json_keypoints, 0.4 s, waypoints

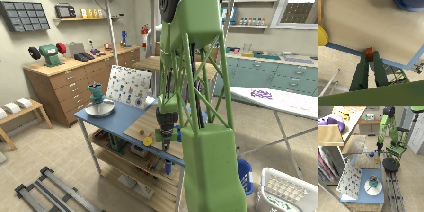R 536 -26 20, 0 0 -100, -21 -98 0, 13. Base. Head -17 33. Camera 25 169 667, 80 -25 -55, -29 -96 0
{"arm": {"points": [536.7, -26.6, 140.0, 539.9, -10.3, 20.1, 532.9, -42.5, 20.0]}, "base": [0.0, 0.0, 0.000], "head": [-0.298, 0.578]}

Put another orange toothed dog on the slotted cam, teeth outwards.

{"arm": {"points": [536.8, -26.6, 150.1, 538.5, -16.6, 30.1, 534.3, -36.2, 30.0]}, "base": [0.3, 0.3, 0.000]}
